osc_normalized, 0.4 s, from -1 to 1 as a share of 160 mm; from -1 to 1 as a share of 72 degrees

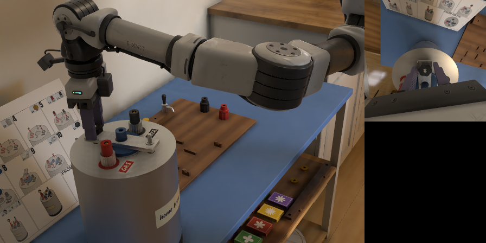R 717 336 294, 1 0 -100, 28 -96 0, 41. Base. Camera 215 1001 776, 36 -78 -51, -92 -39 -5

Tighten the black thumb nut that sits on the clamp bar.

[-0.002, 0.000, -0.002, 0.000, 0.002, 0.301, 0.26, 0.000, 0.000, 0.000]
